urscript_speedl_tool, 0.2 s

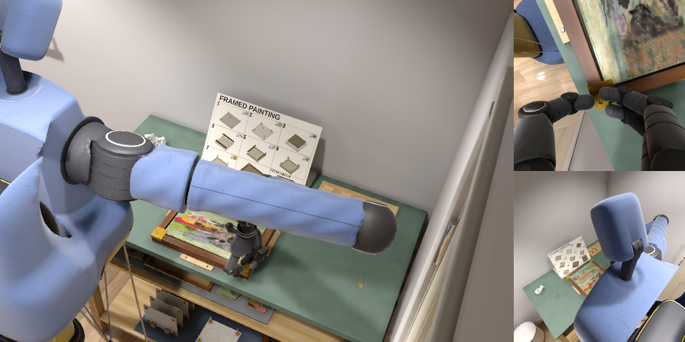R 33 1523 1114, 0 100 -1, 75 1 67, 10, tips 0 -19 157, 15 9 157, -15 20 161. Base. Camera 1571, 3 70 72, 100 -5 0

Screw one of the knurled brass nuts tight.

speedl(in_tool([0.000, 0.000, 0.000, 0.00, 0.00, 0.00]), a=5)
rq_move(255)
set_thumb([0.000, -0.016, 0.007])
set_index([0.000, -0.013, -0.006])
set_middle([0.000, 0.027, 0.013])
set_base([0.000, 0.000, 0.00])
